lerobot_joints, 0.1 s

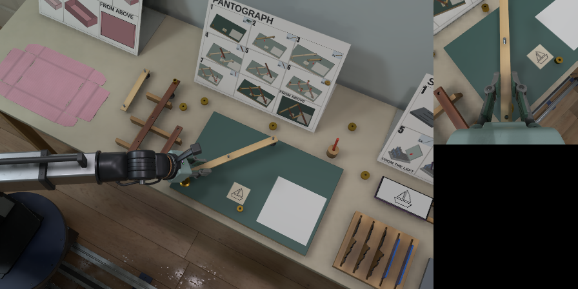R joints -32 86 108 96 16 -48 154, 705 465 71, 41 50 -76, 77 -63 0, 19. Torso joints 605. Base. Camera 997 123 1239, -23 33 -92, 88 47 -5
{"j1.pos": -32.0, "j2.pos": 85.6, "j3.pos": 108.0, "j4.pos": 95.8, "j5.pos": 16.4, "j6.pos": -47.9, "j7.pos": 154.3, "grip.pos": 19, "t1.pos": 605.0, "forward.pos": 0.0, "left.pos": 0.0, "turn_left.pos": 0.0}

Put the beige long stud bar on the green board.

{"j1.pos": -32.1, "j2.pos": 85.3, "j3.pos": 108.1, "j4.pos": 95.9, "j5.pos": 16.1, "j6.pos": -47.3, "j7.pos": 154.6, "grip.pos": 0, "t1.pos": 605.0, "forward.pos": 0.0, "left.pos": 0.0, "turn_left.pos": 0.0}
